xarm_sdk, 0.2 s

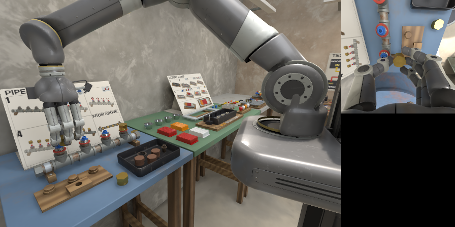R 636 223 992, -1 1 -100, -96 29 1, 28, tips 0 -24 175, 30 16 176, 0 28 179, -30 17 176. Base. Camera 119 510 1199, 45 -85 -27, -88 -47 -1
arm.set_servo_cartesian([636.0, 223.0, 992.5, 179.4, 0.1, -106.8])
arm.set_gripper_position(158)
arm.move_thumb(0.0, -23.8, 174.6)
arm.move_index(30.3, 16.5, 176.1)
arm.move_middle(0.0, 27.9, 178.8)
arm.move_ring(-30.3, 16.9, 176.3)
base.move(0.0, 0.0, 0.0)

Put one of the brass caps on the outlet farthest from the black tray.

arm.set_servo_cartesian([676.3, 219.8, 990.4, 179.9, 0.2, -100.7])
arm.set_gripper_position(76)
arm.move_thumb(0.0, -15.5, 172.1)
arm.move_index(30.3, 15.9, 176.1)
arm.move_middle(0.0, 13.5, 174.7)
arm.move_ring(-30.3, 16.3, 176.3)
base.move(0.1, 0.0, 0.0)
